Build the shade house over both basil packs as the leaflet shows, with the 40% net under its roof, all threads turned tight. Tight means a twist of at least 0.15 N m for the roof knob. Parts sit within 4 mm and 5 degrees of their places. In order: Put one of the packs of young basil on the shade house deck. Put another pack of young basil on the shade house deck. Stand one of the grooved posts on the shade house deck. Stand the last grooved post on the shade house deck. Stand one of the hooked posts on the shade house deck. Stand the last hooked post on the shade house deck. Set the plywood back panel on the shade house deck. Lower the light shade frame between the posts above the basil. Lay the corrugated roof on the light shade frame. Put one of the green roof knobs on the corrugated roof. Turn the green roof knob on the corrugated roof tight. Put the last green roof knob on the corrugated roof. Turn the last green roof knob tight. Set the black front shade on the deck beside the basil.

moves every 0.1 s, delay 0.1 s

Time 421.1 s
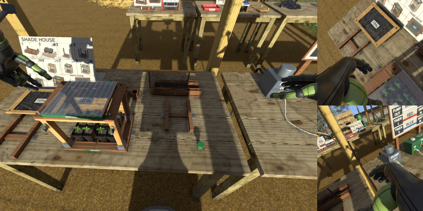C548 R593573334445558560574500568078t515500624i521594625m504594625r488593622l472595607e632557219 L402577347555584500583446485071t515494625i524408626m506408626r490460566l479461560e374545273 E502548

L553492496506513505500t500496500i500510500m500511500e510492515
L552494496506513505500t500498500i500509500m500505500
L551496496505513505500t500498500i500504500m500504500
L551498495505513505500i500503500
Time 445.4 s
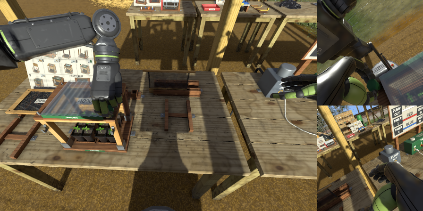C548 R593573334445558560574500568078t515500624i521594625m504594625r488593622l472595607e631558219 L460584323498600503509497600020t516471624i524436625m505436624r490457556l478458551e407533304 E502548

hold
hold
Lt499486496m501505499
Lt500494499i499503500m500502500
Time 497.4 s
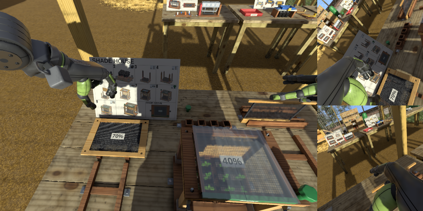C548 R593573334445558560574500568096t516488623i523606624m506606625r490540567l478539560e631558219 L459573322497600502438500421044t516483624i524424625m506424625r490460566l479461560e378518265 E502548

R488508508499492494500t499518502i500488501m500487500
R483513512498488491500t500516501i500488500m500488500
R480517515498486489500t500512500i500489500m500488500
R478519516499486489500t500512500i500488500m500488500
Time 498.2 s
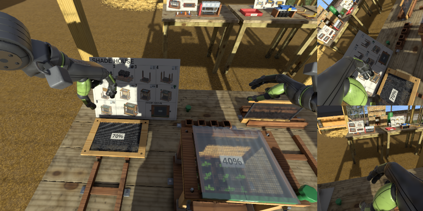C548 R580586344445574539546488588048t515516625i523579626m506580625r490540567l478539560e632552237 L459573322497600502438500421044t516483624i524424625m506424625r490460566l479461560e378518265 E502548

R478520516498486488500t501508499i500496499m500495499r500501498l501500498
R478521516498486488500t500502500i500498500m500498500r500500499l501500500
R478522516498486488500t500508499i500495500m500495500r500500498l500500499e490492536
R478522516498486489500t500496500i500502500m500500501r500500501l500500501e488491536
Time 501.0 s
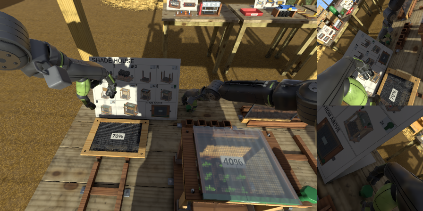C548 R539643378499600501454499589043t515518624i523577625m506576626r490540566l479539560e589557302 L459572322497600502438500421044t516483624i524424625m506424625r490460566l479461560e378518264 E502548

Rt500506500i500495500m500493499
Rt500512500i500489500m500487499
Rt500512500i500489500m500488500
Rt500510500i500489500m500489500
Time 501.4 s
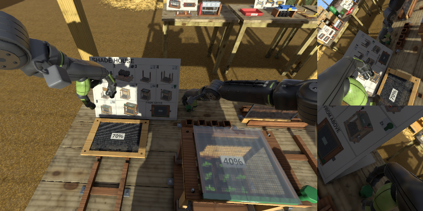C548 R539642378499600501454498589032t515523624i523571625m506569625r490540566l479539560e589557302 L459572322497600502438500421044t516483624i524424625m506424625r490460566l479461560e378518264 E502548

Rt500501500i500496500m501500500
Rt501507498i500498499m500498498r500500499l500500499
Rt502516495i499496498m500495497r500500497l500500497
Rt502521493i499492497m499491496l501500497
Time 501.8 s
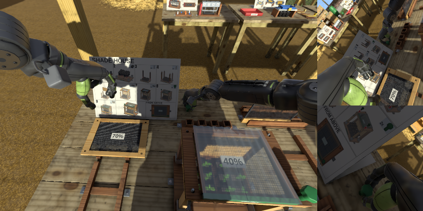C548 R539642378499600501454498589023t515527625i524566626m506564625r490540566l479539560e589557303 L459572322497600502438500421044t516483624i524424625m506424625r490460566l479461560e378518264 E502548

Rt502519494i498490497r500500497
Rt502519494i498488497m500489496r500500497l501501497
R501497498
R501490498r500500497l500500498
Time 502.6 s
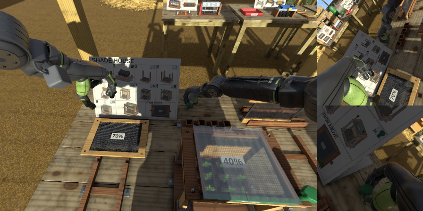C548 R539636378499600501454498589020t516529624i524566625m507563625r490540559l479540553e591553302 L459572322497600502438500421044t516483624i524424625m506424625r490460566l479461560e378518264 E502548

hold
hold
R501499499r499501499l500501499
R501497498500499500500
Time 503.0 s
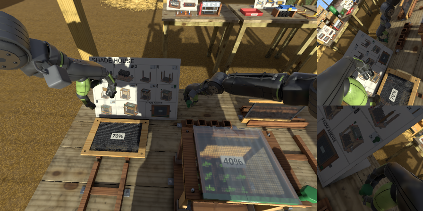C548 R539634378499600501454498589020t516529624i524566625m507563625r491541557l478541551e592552301 L459572322497600502438500421044t516483624i524424625m506424625r490460566l479461560e378518264 E502548

R504487495500495500500
R507476491500491500500r500502500
R511467485500487500500e521487486
R514464479500484500500
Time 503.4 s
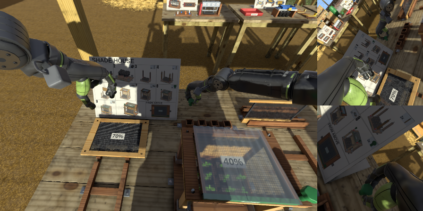C548 R541627375499600501446498584020t516529624i524566625m507563625r490543556l478542551e595550299 L459572322497600502438500421044t516483624i524424625m506424625r490460566l479461560e378518264 E502548

R514463476500482500500
R513466475499482500500
R510466476499482500500
R507468477499482500500
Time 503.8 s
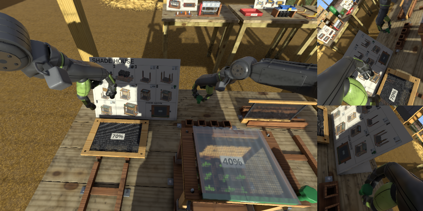C548 R546612366499600501426498567020t516529624i524566625m507563625r490543556l478542551e606547291 L459573322497600502438500421044t516483624i524424625m506424625r490460566l479461560e378518264 E502548

R504470477499482500500
R501472477499482500500
R499474478499482500500e505492493
R498475479499483500500
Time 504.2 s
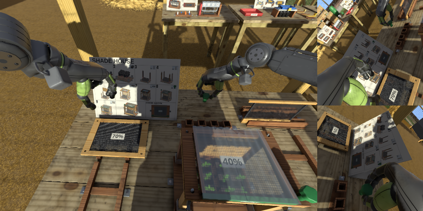C548 R548600356499600501411499545020t516529624i524566625m507563625r490543556l478542551e612546285 L459573322497600502438500421044t516483624i524424625m506424625r490460566l479461560e378518264 E502548

R496475479499483500500
R495476479499483500500
R495476479499482500500
R495476479499482500500
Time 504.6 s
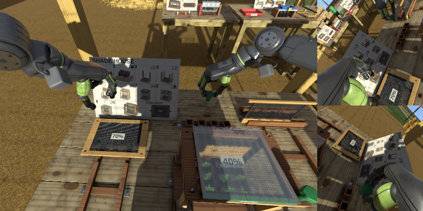C548 R546590347499600500402499520020t516529624i524566625m507563625r490543556l478542551e613543284 L459573322497600502438500421044t516483624i524424625m506424625r490460566l479461560e378518264 E502548

R494476479500483500500
R494477478500483500500
R495477478499482500500
R496477479499482500500e496491502
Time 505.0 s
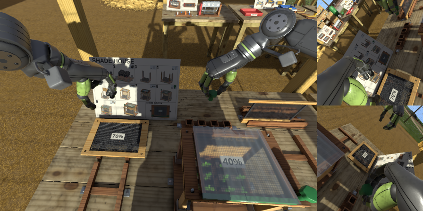C548 R544580338499600501400499494020t516529624i524566625m507563625r490543556l478542551e612540284 L459573322497600502438500421044t516483624i524424625m506424625r490460566l479461560e378518264 E502548

R498478480499483500500t500520494e496491502
R498479481499484500500e496493502
R499483484499486500500e496496503
R500489489500490500500e496496503
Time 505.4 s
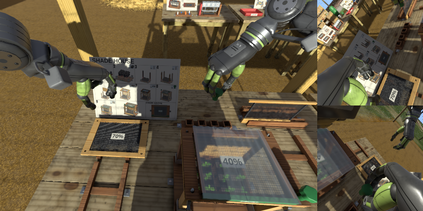C548 R543571330499600500405499469020t515529624i524566625m507563625r490543556l478542551e611537284 L459573322497600502438500421044t516483624i524424625m506424625r490460566l479461560e378518264 E502548

R500494494500494500500
hold
hold
hold
B497502500
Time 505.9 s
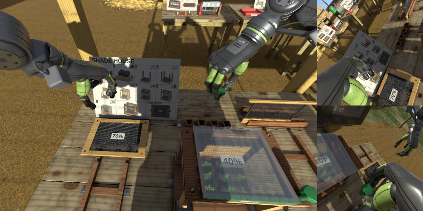C548 R543569328499600500408499462020t515529624i524566625m507563625r490543556l478542551e610536285 L459573322497600502438500421044t516483624i524424625m506424625r490460566l479461560e378518264 E502548

B489506500
Rt502520494m499491497 B478512500
B467519500
B457525500
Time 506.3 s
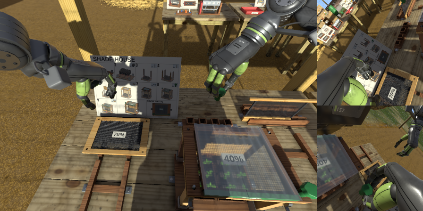C549 R542569327499600499408498462020t515529624i524566625m506563625r490543556l478542551e609535282 L458573321497600502438499421044t516483624i524424625m506424625r490460566l479461560e376518262 E502548

B451528500
B447530500
R500500501 B446530499
B448529499
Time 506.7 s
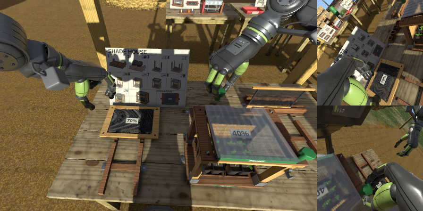C548 R542568327499600500408499462020t515529624i523566625m506563625r490543556l478542551e611535285 L459572321498600502438500421044t516483624i524424625m506424625r490460566l479461560e378518264 E502548

B452527500
B459523500
B469518500
B479512500
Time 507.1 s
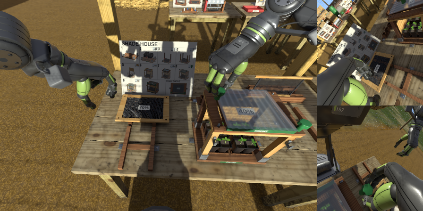C548 R543568329499600500408499462020t515529624i523566625m506563625r490543556l478542551e610536286 L459573322498600502438500421044t516483624i524424625m506424625r490460566l479461560e379518266 E502548

hold
hold
hold
hold
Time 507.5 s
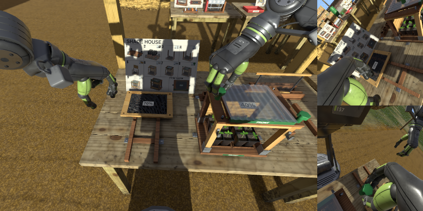C548 R543568329499600500408499462020t515529624i523566625m506563625r490543556l478542551e611536286 L459572322498600502438500422044t516483624i524424625m506424625r490460566l479461560e379518266 E502548

hold
hold
hold
hold
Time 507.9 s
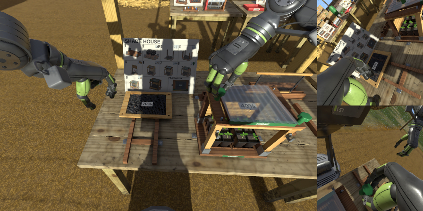C548 R542569328499600500408499462020t515529624i523566625m506563625r490543556l478542551e610536285 L459573321497600502438500421044t516483624i524424625m506424625r490460566l479461560e378518264 E502548

hold
R506504495500496500500
R510508488500491500500
R510510486499487500500
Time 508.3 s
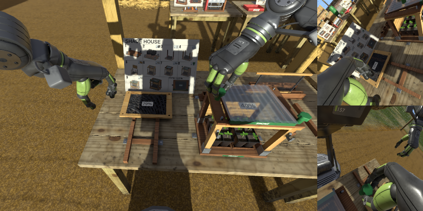C548 R543569327499600500409499460020t515529624i523566625m506563625r490543556l478542551e610536285 L459573322497600502438500421044t516483624i524424625m506424625r490460566l479461560e378518264 E502548

R508510487499485500500 L500498497
R505508490499484500500
R503506493499483500500
R502504495499484500500
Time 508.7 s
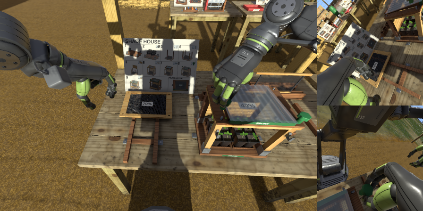C548 R547574322499600499419498441020t515529624i523566625m506563625r490543556l478542551e611539285 L459572322497600502438500421044t516483624i524424625m506424625r490460566l479461560e378518264 E502548

R502503495499484500500e492499508
R502502496500483499500
R502501497500483499500t503520493m500491496
R501501497499484500500
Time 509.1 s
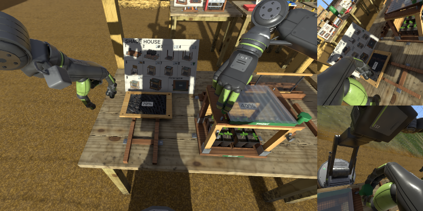C548 R548576321500600498437498423020t515529624i523566625m506563625r490543556l478542551e608540288 L459573322497600502438500421044t516483624i524424625m506424625r490460566l479461560e378518264 E502548

R500499498499485500500
R500499499499487500500
R501500499500491500500
R501500498500495499500
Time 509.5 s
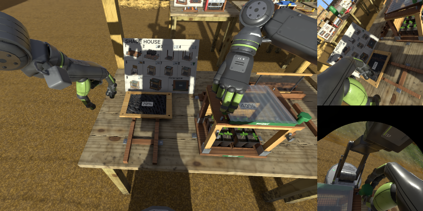C548 R548576320500600497456497410020t516529624i523566625m506563625r490543556l478542551e604540292 L459573322497600502438500421044t516483624i524424625m506424625r490460566l479461560e378518264 E502548

hold
hold
hold
R500499499500505500500
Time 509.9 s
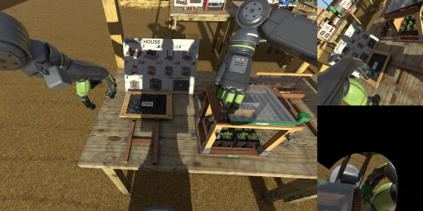C548 R548576320501600497460497409020t516529624i523566625m506563625r490543556l478542551e603540293 L459573322497600502438500421044t516483624i524424625m506424625r490460566l479461560e378518264 E502548

R500499499500510500500e506497494
R501500499501514500500
R501499498501516500500
R501499498500517500500
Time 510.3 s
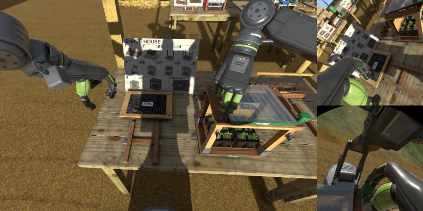C548 R548576320501600497448498415020t516529624i523566625m506563625r490543556l478542551e605539291 L459573322497600502438500421044t516483624i524424625m506424625r490460566l479461560e378518264 E502548

R501500499500518500500
R500500499501518499500
R500500499501518499500
R500499498500517500500t501519494i499488496e511497487
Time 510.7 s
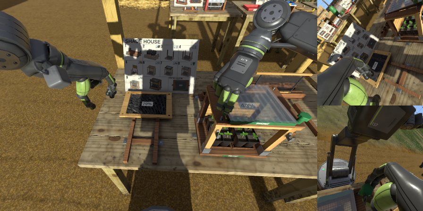C548 R548577320501600497427499431020t516529624i523566625m506563625r490543556l478542551e610540286 L459572322497600502438500421044t516483624i524424625m506424625r490460566l479461560e378518264 E502548

R501499498500517500500
R501500499501518500500
R500500499501518500500
R500500499500518499500
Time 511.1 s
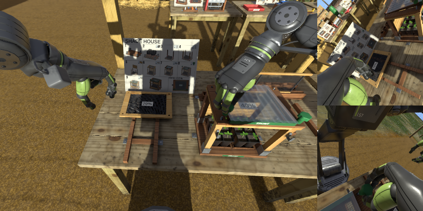C548 R548577320501600497412499453020t515529624i524565625m506562625r490543556l478542551e615539281 L459572322497600502438500421044t516483624i524424625m506424625r490460566l479461560e378518264 E502548

R500499499500517499500
R500499498501514500500
R500499498501510500500
R500499499500505500500
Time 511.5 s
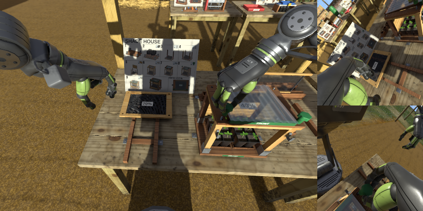C548 R548577320501600497403500476020t515529624i524565625m506562625r490543556l478542551e618540276 L459572322497600502438500421044t516483624i524424625m506424625r490460566l479461560e378518264 E502548

R500500499500502500500
hold
R500499499
R500499499
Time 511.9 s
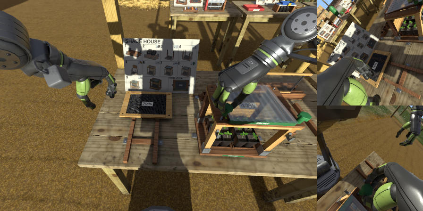C548 R548577320501600496402500481020t515529624i524565625m506562625r490543556l478542551e619540275 L459572322497600502438500421044t516483624i524424625m506424625r490460566l479461560e378518264 E502548

R500502499501500501500
R500505499
R500505498501500501500
R500505498
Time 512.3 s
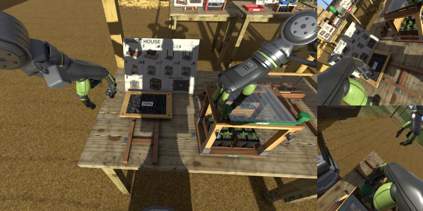C548 R548579320500600497402499481020t515529624i524565625m506562625r490543556l478542551e620541274 L459572322497600502438500421044t516483624i524424625m506424625r490460566l479461560e378518264 E502548

R500504499
R500503499
R500503499t503520494
R500504499
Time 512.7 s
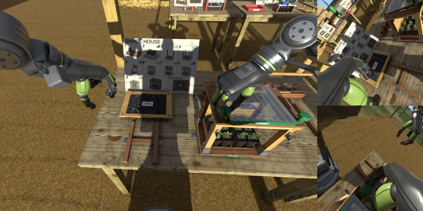C548 R548580320499600498402499481020t515529624i524565625m506562625r490543556l478542551e620542274 L459572322497600502438500421044t516483624i524424625m506424625r490460566l479461560e378518264 E502548

R500504499
hold
R500504499
hold
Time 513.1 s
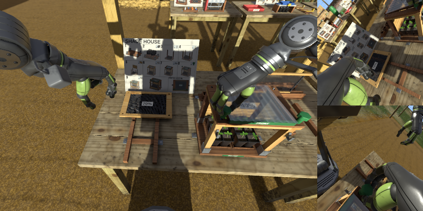C548 R548580320499600498402499481020t515528624i524565625m506562625r490543556l478542551e620542274 L459572322497600502438500421044t516483624i524424625m506424625r490460566l479461560e378518265 E502548

hold
R500499498e500496499
R500495498
R500495499
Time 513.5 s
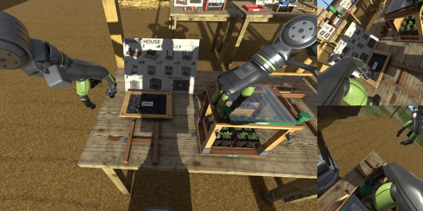C548 R548580320499600498402499481020t515528624i524565625m506562625r490543556l478542551e620541274 L459572322497600502438500421044t516483624i524424625m506424625r490460566l479461560e378518264 E502548

R500496499
hold
hold
R499501499
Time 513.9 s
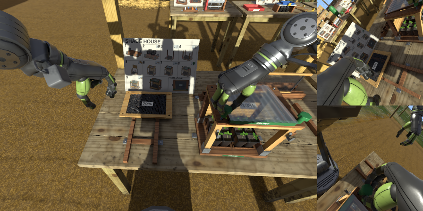C548 R548579320499600498402499481020t515528624i524565625m506562625r490543556l478542551e620541274 L459572322497600502438500421044t516483624i524424625m506424625r490460566l479461560e378518264 E502548

R498502499
R499503499
R500503498
R500504498
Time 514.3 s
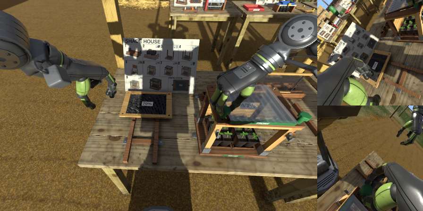C548 R548580320499600498402499481020t515528624i524565625m506562625r490543556l478542551e620541274 L459572322497600502438500421044t516483624i524424625m506424625r490460566l479461560e378518264 E502548

R500503499
R500501499
hold
hold
R501502500t503520494i497489497m500493498
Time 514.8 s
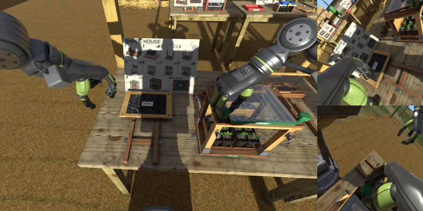C548 R548582320499600498402499481020t515528624i524565625m506562625r490543556l478542551e620542274 L459572322497600502438500421044t516483624i524424625m506424625r490460566l479461560e378518264 E502548

R502504500500503500500
R502503500501521500500
R502502500501541499500t502518494
R503502499500549499500e515497469
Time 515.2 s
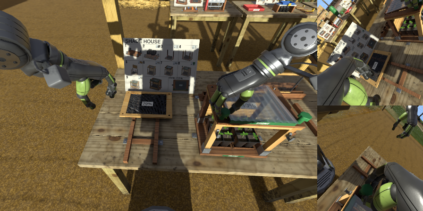C548 R549583321499600498400499502020t516529624i523566625m506562625r490543556l478542551e622542271 L459572322497600502438500421044t516483624i524424625m506424625r490460566l479461560e378518264 E502548

R503502498500548499500t502518495i499489497
R502501499500546499500
R501501499500544499500
R501501499500544499500e500491497
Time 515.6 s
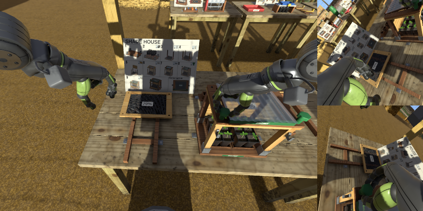C548 R549583321499600498425501566020t516528624i524565625m506562625r490543556l478542551e627541261 L459573322497600502438500421044t516483624i524424625m506424625r490460566l479461560e378518265 E502548

R501501498500544499500
R501501498500544499500
R501501498500546499500e484480525
R501501498500549498500
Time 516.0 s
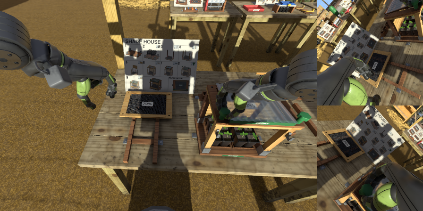C548 R550583320499600498481502598020t516528624i524565625m506562625r490543556l478542551e625537262 L459573322497600502438500421044t516483624i524424625m506424625r490460566l479461560e378518265 E502548

R501501498500551498500
R500501499500551498500e461475543
R500500499500552498500e457475540
R501500498500552498500e452466530
